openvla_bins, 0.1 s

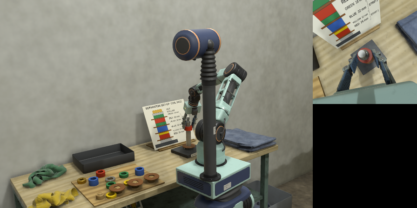R 210 137 2194, -10 77 63, 95 -12 29, 52. Base. Camera 1674, -5 -97 -22

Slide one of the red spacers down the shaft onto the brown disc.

129 141 131 128 128 128 78 128 128 128
